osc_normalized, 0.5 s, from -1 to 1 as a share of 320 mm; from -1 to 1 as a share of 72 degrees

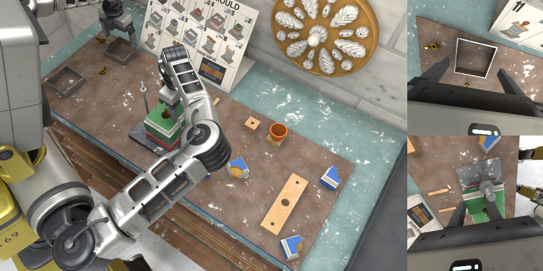R 453 37 1018, 0 -1 -100, -96 -28 0, 44. L 507 482 936, -1 0 -100, 35 -94 0, 110. Base. Camera 96 -516 1893, 34 42 -84, 78 -62 0

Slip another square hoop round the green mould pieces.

[-0.003, 0.002, -0.002, 0.000, 0.000, 0.000, 0.40, -0.005, 0.008, -0.035, 0.000, 0.000, 0.000, -1.00, 0.000, 0.000, 0.000]
